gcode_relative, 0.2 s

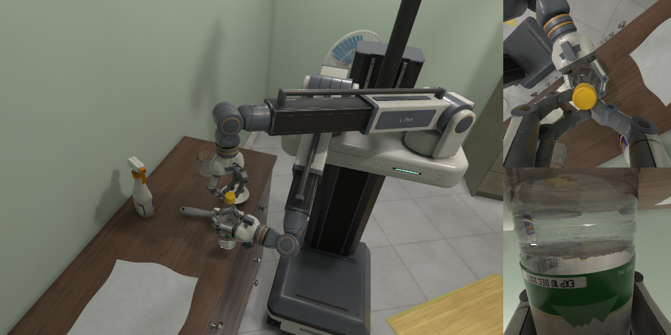R 429 -426 110, -18 -98 0, 98 -18 -1, 0, tips 0 -7 140, 12 -1 141, -12 -1 140. L 434 -385 215, -1 -1 -100, 77 -64 0, 9, tips 0 14 143, 12 -24 146, -12 -1 141. Camera 1055 -155 832, -76 -20 -62, -29 96 5

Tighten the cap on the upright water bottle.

T2 G91 G1 X-1.1 Y-1.7 Z-0.1 A0.0 B0.2 C0.0 S0.2
